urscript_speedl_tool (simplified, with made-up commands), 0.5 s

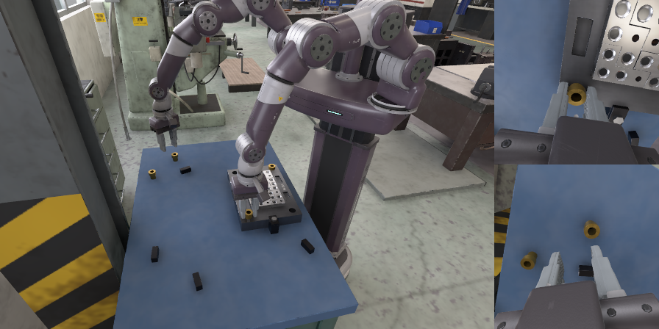R -292 560 914, 0 100 0, 70 0 72, 39. L 14 592 596, -1 100 0, 98 1 21, 24. Base. Camera 649, 1 58 82, 100 -2 0

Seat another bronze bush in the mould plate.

right: speedl(in_tool([0.000, 0.000, 0.000, 0.00, 0.00, 0.00]), a=5)
right: rq_move(149)
left: speedl(in_tool([0.000, 0.000, 0.015, 0.00, 0.00, -0.01]), a=5)
left: rq_move(255)
set_base([0.000, 0.000, 0.000])
